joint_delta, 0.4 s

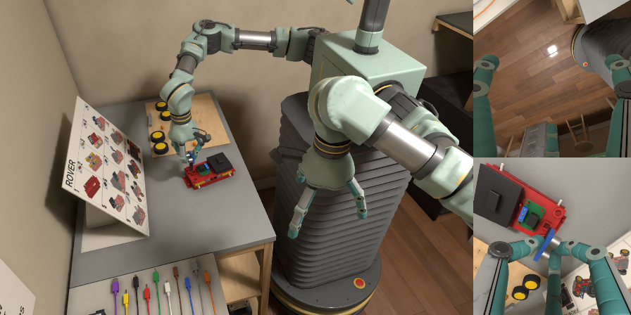R joints 99 21 -104 88 -110 94 -153, 535 -84 110, 0 1 -100, 98 18 0, 11, tips 0 -20 147, 6 8 142, -6 8 142. L joints 133 72 -101 120 -117 141 -93, 333 370 313, 0 0 -100, 0 -100 0, 142, tips 0 82 147, 71 -41 147, -71 -41 147. Torso joints 329. Base. Camera 596 734 825, -20 -72 -67, -96 28 -2

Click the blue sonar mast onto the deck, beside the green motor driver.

R500456474416537551426489t500516493i493492494m507492495 L500500500500500500499500 B500500500
